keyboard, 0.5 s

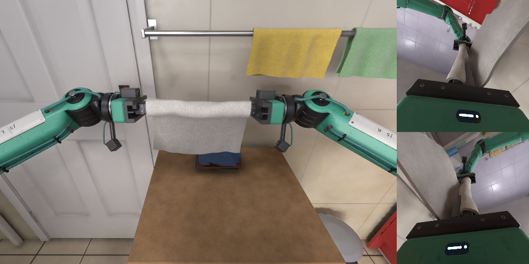R 61 200 420, -100 0 1, 0 -26 -97, 3. L -60 194 415, 100 0 -1, 1 26 97, 3. Base. Head 0 32. Camera 1324, 0 53 85, 100 0 0

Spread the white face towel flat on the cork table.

R> f8 s8 i19 L> f8 s8 i20
